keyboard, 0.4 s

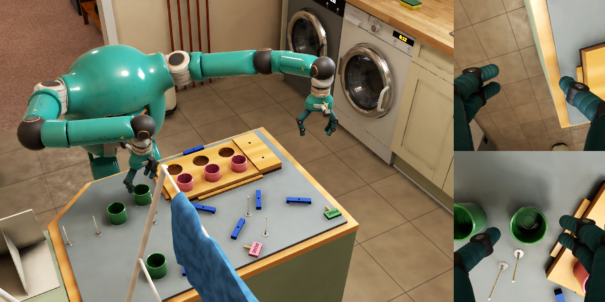R -293 1025 1148, -17 98 12, 54 -1 84, 68, tips 0 -43 145, 12 42 147, -12 42 147. L 279 969 1325, -1 100 -1, -99 -1 -13, 70, tips 0 44 145, 12 -43 146, -12 -43 146. Base. Camera 1120, -1 62 78, 100 2 0

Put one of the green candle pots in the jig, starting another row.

R> a1 f29 s2 x16 thumb 0 4 0 index 0 -4 0 middle 0 -4 0
